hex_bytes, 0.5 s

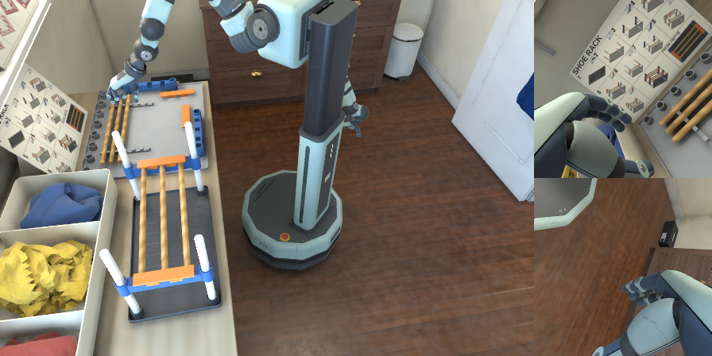R 404 1296 1506, 42 84 34, -85 25 46, 81, tips 13 -10 103, 18 89 104, 3 90 105, -11 90 102. L -453 768 1042, -2 100 -1, 99 3 17, 46, tips 12 -10 104, 20 -69 105, 6 -68 106, -8 -34 55. Base. Camera 1854, 0 74 67, 100 0 0

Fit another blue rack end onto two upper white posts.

800800800800800800000800800800800800800800800800800800800CB07F99FD7DD827C786D0800800800800800800800800800800800800800800800
